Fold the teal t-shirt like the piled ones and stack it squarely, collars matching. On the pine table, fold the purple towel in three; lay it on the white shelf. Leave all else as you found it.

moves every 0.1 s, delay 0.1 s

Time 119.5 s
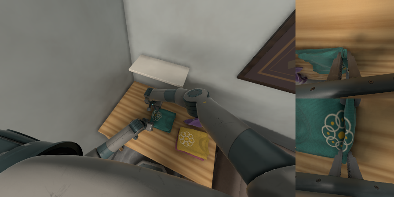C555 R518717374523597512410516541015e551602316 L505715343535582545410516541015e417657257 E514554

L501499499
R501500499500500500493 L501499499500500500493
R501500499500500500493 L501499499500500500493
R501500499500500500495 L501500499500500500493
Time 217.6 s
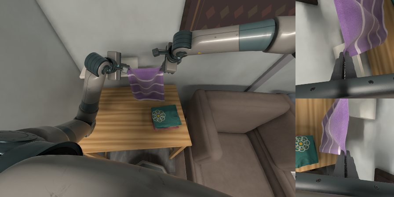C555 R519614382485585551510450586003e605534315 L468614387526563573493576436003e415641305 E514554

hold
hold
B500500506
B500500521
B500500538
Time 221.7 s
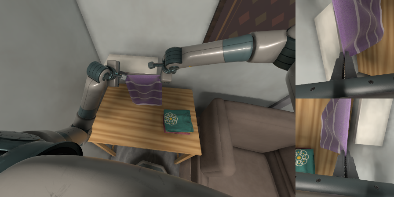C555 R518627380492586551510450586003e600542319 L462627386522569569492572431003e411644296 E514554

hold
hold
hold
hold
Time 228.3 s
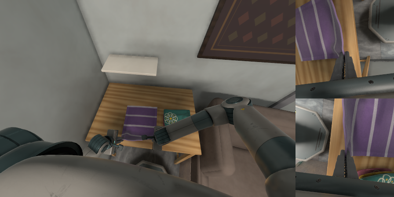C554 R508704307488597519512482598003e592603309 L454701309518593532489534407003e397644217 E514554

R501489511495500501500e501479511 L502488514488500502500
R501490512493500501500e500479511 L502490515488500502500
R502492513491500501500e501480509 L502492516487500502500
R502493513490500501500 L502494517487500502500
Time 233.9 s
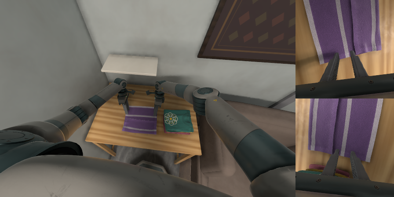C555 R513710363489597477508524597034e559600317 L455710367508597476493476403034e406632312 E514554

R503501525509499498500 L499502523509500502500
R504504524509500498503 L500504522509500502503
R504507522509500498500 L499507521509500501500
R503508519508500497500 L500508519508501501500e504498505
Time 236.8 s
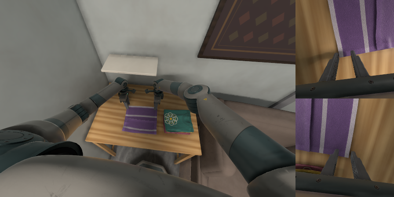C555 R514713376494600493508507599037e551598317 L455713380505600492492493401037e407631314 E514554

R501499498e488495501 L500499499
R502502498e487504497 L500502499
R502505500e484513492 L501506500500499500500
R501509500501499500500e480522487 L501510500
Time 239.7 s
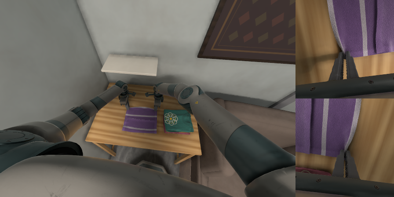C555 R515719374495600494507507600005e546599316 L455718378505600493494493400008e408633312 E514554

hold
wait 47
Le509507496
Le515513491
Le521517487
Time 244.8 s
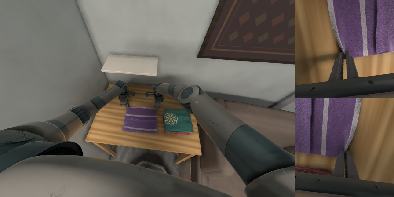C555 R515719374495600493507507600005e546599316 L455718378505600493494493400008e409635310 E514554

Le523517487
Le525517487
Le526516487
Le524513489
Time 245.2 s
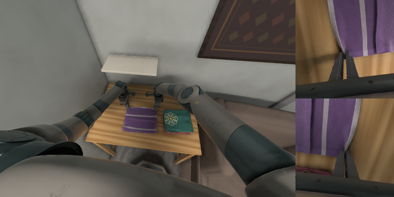C555 R515719374495600493507507600005e546599317 L455718378506600493494493400008e416640305 E514554

hold
hold
hold
hold
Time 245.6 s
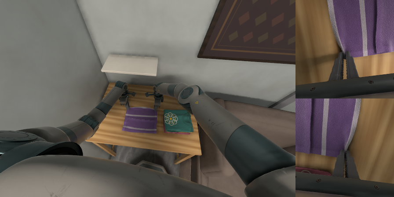C555 R515719374495600493507507600005e546599316 L455719378505600493494493400008e420643304 E514554

R500493497500500501500e509497502 L500495497
R500486496e519489506 L500488496500500500500
R500479495e526482509 L501482496500500499500
R501477493500500501500e526481509 L501478496500500499495
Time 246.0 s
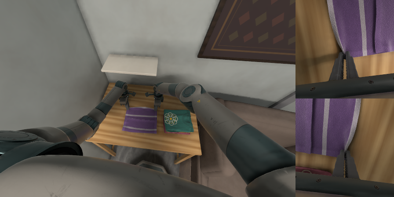C555 R515717373494600493507507600004e552595318 L455717377505600493494493400007e419643303 E514554

R500476492500500502500e525482508 L501478495500500499500
R500478491e524485505 L500479493500500499500
R500479490502500501500e525486505 L500481492501500499500
R500479489503500501500e526486505 L500481491503500499500
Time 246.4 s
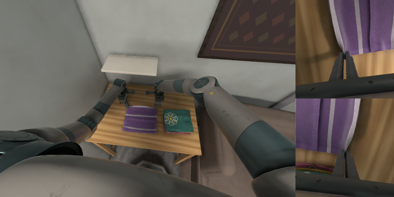C555 R514710371493600494507507600004e561589321 L455710376507600493494494400007e416643301 E514554

R499479487504500501500e528486503 L500481489504500499500
R499479485504500501500e527486502 L500480486505500499500
R499480483504500501500e524485502 L499482483505500499500
R499481481505500501500e523487502 L499483482505500499500
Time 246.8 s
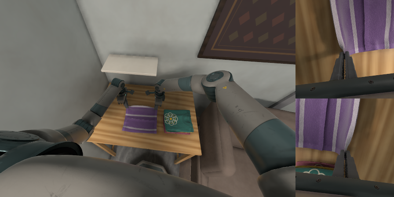C555 R514703367492600498507502600004e570583322 L454704372508600498494498400004e412644296 E514554

R498484479505500501500e522491500 L499485480505500499500
R499487479505500501500e520492499 L499487479505500499500
R499490477506500500500e520495497 L499489478507500498500
R499491476508500500500e520499496 L499492476509500498500
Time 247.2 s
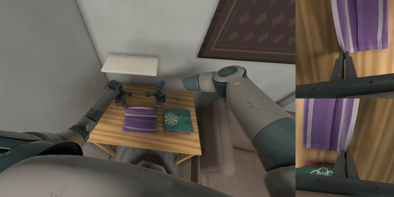C555 R514698361491600504507497600004e578579323 L454699366509600504494505400004e407646288 E514554

R498492473510500500500e519500496 L499493474511500498500
R497493472511500501500e515499497 L499494472512500498500
R498495471511500501500e512501497 L499495472512500498500
R498496473511500501500 L498496473512500499500
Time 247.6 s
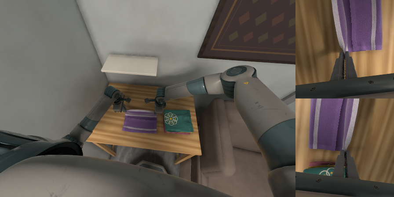C555 R513696354492599513506487599004e583578322 L453697359511598515494515401004e402648278 E514554

R498499474510500500500 L499498475511500499500
R498502476509500500500 L499501477510500499500
R499505477508500500500 L499504478509500499500
R499507478508500500500 L499506479509500499500
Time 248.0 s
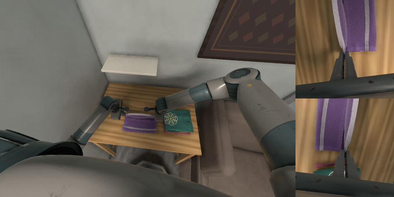C555 R512696344491596526506475597004e587582320 L453697350512595528494529405004e396649261 E514554

R499509480508500500500 L500508479509500500500
R498511480508500499500 L500510480509500500500
R499512482509500499500 L500511481509500500500
R499512483508500499500 L499511483508500499500
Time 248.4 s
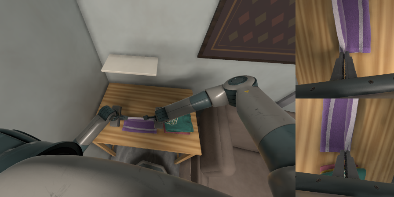C555 R511699338492594534506467594004e587590317 L452700344513592537494538408004e394649248 E514554

R500512484507500500500 L499511484507500499500
R500512485506500500500e498518493 L500511486506500499500
R500512486505500500500 L500511487506500500500
R499512487504500500500 L500511487505500500500
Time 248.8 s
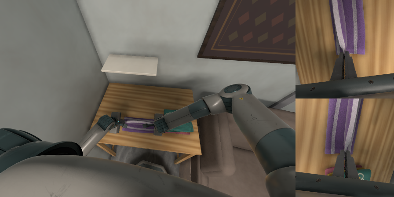C555 R511704333492591541506459591004e587597315 L452704339514589544495545411004e394648238 E514554

R500513488504500500500 L500512487505500500500
R500514489504500500500 L500513488505500500500
R500514490504500500500 L500513490505500500500
R500513491504500500500e494514494 L500513491505500500500
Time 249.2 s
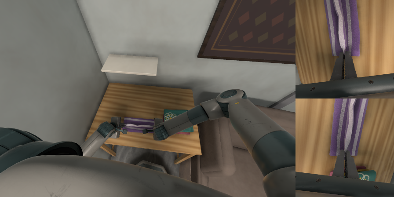C555 R511708329492589545506456589004e586603312 L452708335514586549495550414004e395647231 E514554

R500509493503500500500 L500509494
R500505496
hold
hold
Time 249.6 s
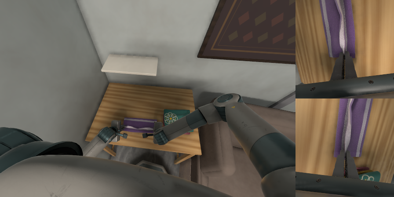C555 R511711328492588547506453588004e585605311 L452712334514584552495553415004e395647228 E514554

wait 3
R500499500
R500500501
hold
hold
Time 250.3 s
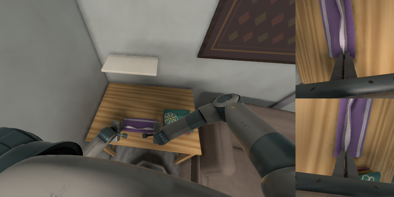C555 R511712328492588547506453588004e584605311 L452712334514584552495553415004e395647228 E514554

hold
R501499499500500500510 L501499499500500500510
R501499499500500500516 L501498498499500500516
R501498498499500500500
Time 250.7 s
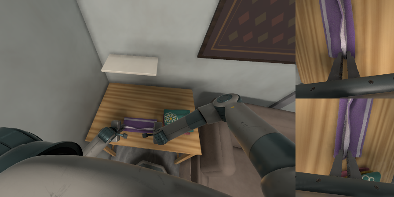C555 R511712328492588547506453588021e584605311 L452712334514584552495553415020e395647228 E514554

L500498498498500500500
R500498498498500500500 L500499498497500500500
R500499497497500500504 L500499497497500500504
R500499496496500500500 L500499496496500500500
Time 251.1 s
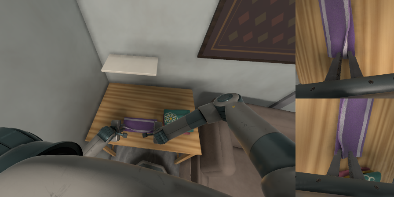C555 R511711328492589545506455589024e585604311 L452711333514586549495550414024e395647230 E514554

R500499495495500500500 L500499494496500501500
R500499494495500501500 L500499493495500501500
R500500492495500501500e506502497 L500499492495500501500e496499509
R500500490495500501500e508506494 L500500491494500500500e495499509
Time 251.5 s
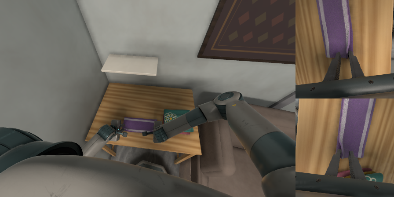C555 R510711326492591540506460592024e585603312 L452711331513588545495546411024e394647231 E514554

R500500489495500500500e508508493 L500500490494500500500
R500500489495500500500 L500500489494500500500
R500501488495500500500 L500500488494500500500
R500501487496500501500 L499500487495500501500
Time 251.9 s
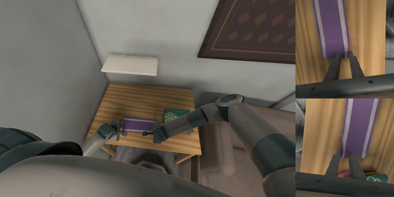C555 R510712323492593535506465594024e587604310 L451712329513591539495540409024e393647233 E514554

R500502485496500501500 L499501486495500501500
R500502485496500500500 L499502485496500501500
R499502485496500500500 L500502485496500500500
R499502487496500500500 L500502487496500500500
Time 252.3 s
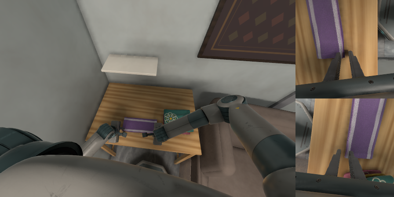C555 R510713319491595530506470595024e588605310 L451712324513593534494535407024e393646232 E514554

R500501489496500500506 L500501490496500500507
R500499493495500500500 L500499493495500500500
R500495496494500501509 L501495496493500501506
R499491499494500501500 L501490498492500501500
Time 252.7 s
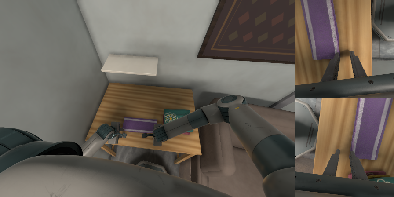C555 R510713316491597525506476597037e588605310 L451712321512595528494529404037e393646233 E514554

R500487499493500501507 L502486499492500501507e499502523
R499482500493500501500 L501482499492500500500
R498480499493500501500e500478511 L502480499493501500500
R499485499 L501485499495501500500
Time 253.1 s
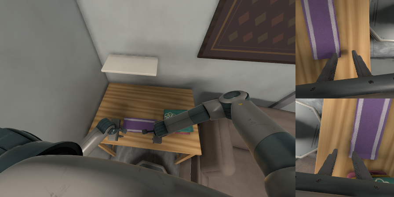C555 R509708316490598517507484598044e589599313 L451708321512597519494520402044e392647240 E514554

hold
hold
R500498499
hold
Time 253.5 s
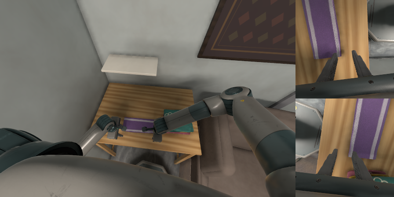C555 R509706315490598515507486599044e589597314 L451706321512598517493518402044e392647242 E514554

L501499499
R501500505 L504500503500500501500
R503502514502500501500 L510502511500500502500
R504504521503500502500 L514505518501500502500
R504506524503500502500 L515507520501500503500
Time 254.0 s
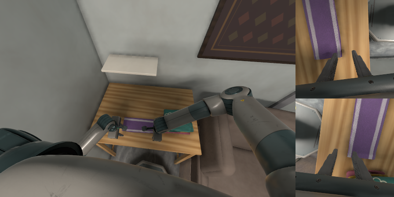C555 R509706318490598516507485599044e589597314 L453706323511598517493518402044e395649245 E514554

R503508521503500503500 L514508518501500503500
R502508516503500503500 L511508513501500503500
R502509509503500503500 L507509508
R501510504 L504510503501500501500
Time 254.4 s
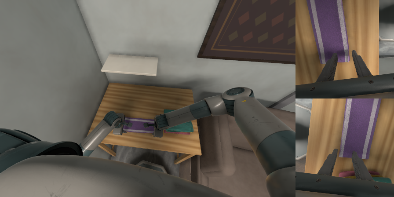C555 R510709325487597519507482598044e590598312 L457709329508598518493518402044e401652250 E514554

R501511501e497507498 L501511501
R500513500 L500513499
R500514499 L500514499
R500516499 L501516499
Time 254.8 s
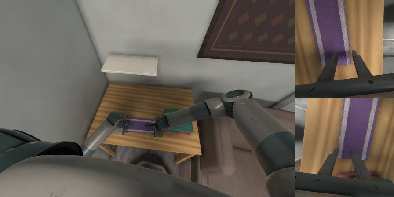C555 R510713326485597520508481598044e590600312 L457713330507598518493519402044e402652249 E514554

R501513499 L501513499
R501508499 L501508499
R501503499501500500495 L500503499501500500495
R500500501502500500500 L501500500502500500500e498498501
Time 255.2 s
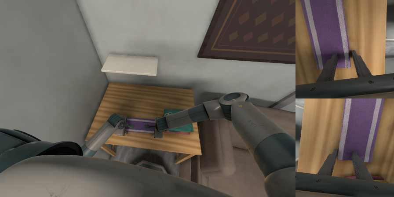C555 R510717326485597520508481598044e589603310 L458717330507598518493519402044e402652249 E514554

R501499502503500500492 L501499502503500500492
R501499502503500499500 L501499503503500500500
R501499503504500499495 L501499503503500500495
L500499503504500500500
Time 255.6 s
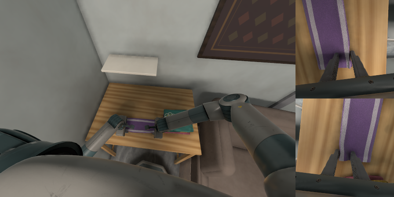C555 R510718327486596523507478597030e589604310 L458718331507597521493522403030e402652248 E514554

R500499503504500500495 L500499503504500500495
R501499503 L500499503504500500500
R501499502504500500495 L501499502503500500495
R501499503504500500500 L501499502503500500500
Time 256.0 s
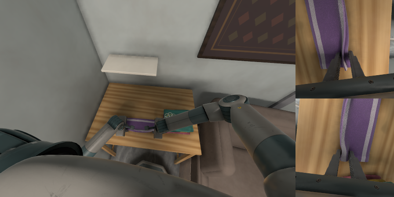C555 R510717328486595527507474596020e589605309 L458717332507596526493526404020e401652247 E514554

R501499502504500500495 L501499502504500500495
R501498503504500500500 L500499503504500500500
hold
R500499501
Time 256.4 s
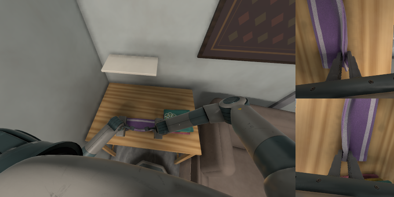C555 R510717329486594531507470595016e590606308 L458717333507595529493530405016e401652245 E514554

L500500501501500500500
hold
R500499500500500500492 L500499500500500500492
R501499499500500500492 L500499499500500500492
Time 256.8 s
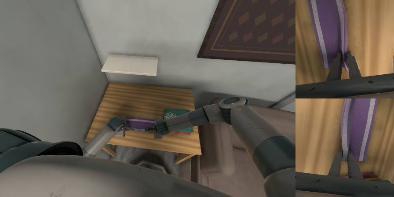C555 R510717330486594531507469595015e590606308 L458717334508595530493531405010e401652245 E514554

R501499499501500500492 L501500499500500500495
R501500499501500500494 L500500499500500500495
R501500499500501500494
R501500499500501500494
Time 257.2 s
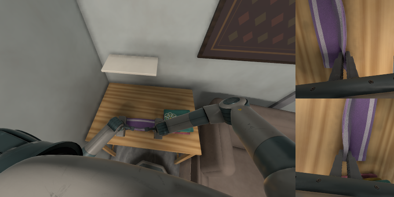C555 R510717330486594532507469595012e590607308 L458717334508595531493531405009e401652245 E514554

hold
hold
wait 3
R500494501 L501494500501500500500
R500488502501500499500e500491506 L500488501502500500500
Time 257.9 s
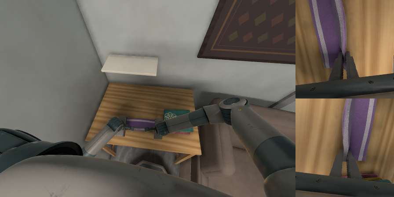C555 R510717330486594532508469595012e590607308 L458717334508595531493531405009e401652245 E514554

R500482504502500499500e501487508 L500482504503500500500
R500479505 L500478506504500500500
R500476507502500500500 L500476507504500500500
R500474509502500500500 L501474509505500500500
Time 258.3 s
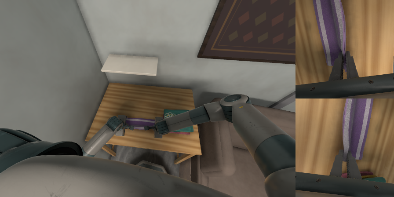C555 R510711331487593533507467594012e591602310 L458711335508594534493534406009e400651245 E514554

R500472510504500500500 L501472510506500500500e495498506
R500470511505500500500 L500469512507500499500e494497506
R501467513506500500500 L500467514508500499500e494497506
R500465515506500499500 L500465516508500499500
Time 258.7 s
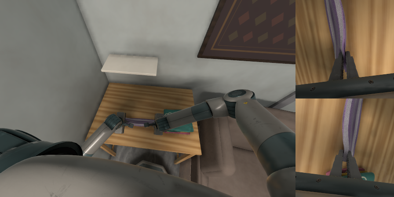C555 R510703334487592537507464593012e592598312 L458703338508592539493539408009e399651246 E514554

R501463518506501499500e502478509 L500462518509500500500
R501461519506501499500e502475510 L500460520509501500500
R501459520506501500500e503473510 L500459521509501499500
R501458520507500500500 L500458521509500499500
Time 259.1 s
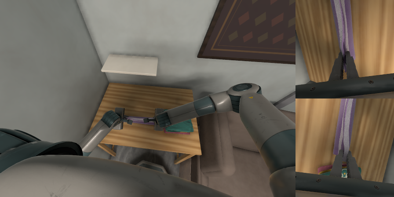C555 R510690341488589543507457590012e593589316 L458690345509587548493549413009e398650250 E514554

R500456520507500499500 L500456521509500499500
R500454521507500499500 L500454522509500500500e500498522
R500451522507501499500 L500452523508500500500e500497527
R500450522507501499500 L499450524508500500500e500497530
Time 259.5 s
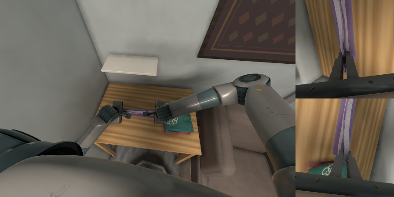C555 R510675348488586550507450587012e594579318 L457675352510582556493557418009e397650257 E514554

R500448523508501499500 L499448524508500499500e501497532
R500447524508500499500 L499447524509500499500e502497534
R499447523508500500500 L499447524509500499500e503496535
R499448524507500500500 L499447524509500500500e503495536
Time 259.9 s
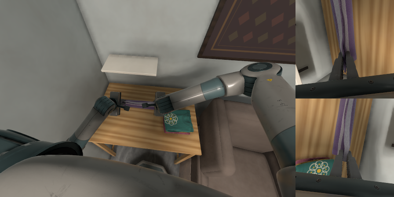C555 R510658356489581557507443582012e595568320 L457658361511577563494564423008e398649267 E514554

R499450523507501499500 L499450524508501500500
R500452522507501499500e500469503 L499452523508501500500
R499455521507501499500e498471503 L499455522508500499500
R499457520507500500500e499472501 L498457521507500499500e503491532
